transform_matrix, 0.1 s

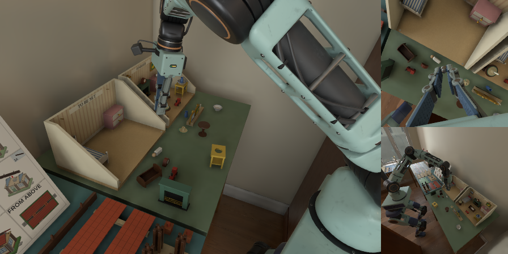R 571 -9 165, 8 7 -99, 90 -43 4, 13. Base. Camera 103 436 557, 50 -65 -58, -74 -66 10
matrix: 0.423 0.903 0.077 0.571 0.901 -0.428 0.071 -0.009 0.097 0.039 -0.994 0.165; gripper: 0.013
base: 0.000 0.000 0.000

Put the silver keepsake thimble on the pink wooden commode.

matrix: 0.672 0.732 0.116 0.615 0.726 -0.681 0.091 -0.009 0.145 0.023 -0.989 0.158; gripper: 0.009
